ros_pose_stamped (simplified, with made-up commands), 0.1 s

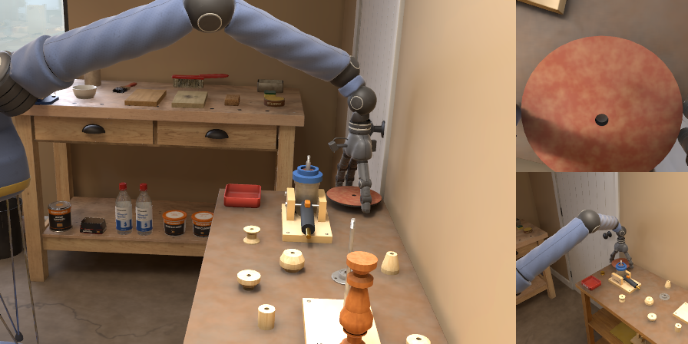R 682 -928 894, 0 -1 -100, 65 76 0, 152, tips 0 -92 177, 15 90 179, -15 89 178. Base. Camera -795 -1697 1504, 76 57 -32, 61 -79 4
pose: {position: {x: 0.6817, y: -0.9283, z: 0.8936}, orientation: {x: 0.348, y: 0.938, z: -0.003, w: 0.003}}
gripper: {position: 0.1523}
thumb: {thumb_x: 0.0000, thumb_y: -0.0919, thumb_z: 0.1772}
index: {index_x: 0.0152, index_y: 0.0895, index_z: 0.1786}
middle: {middle_x: -0.0152, middle_y: 0.0892, middle_z: 0.1785}
base: {forward: 0.0000, left: 0.0000, turn_left: 0.000}

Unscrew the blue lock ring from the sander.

pose: {position: {x: 0.6816, y: -0.9283, z: 0.8982}, orientation: {x: 0.348, y: 0.938, z: -0.003, w: 0.003}}
thumb: {thumb_x: 0.0000, thumb_y: -0.0849, thumb_z: 0.1772}
index: {index_x: 0.0152, index_y: 0.0825, index_z: 0.1786}
middle: {middle_x: -0.0152, middle_y: 0.0822, middle_z: 0.1785}
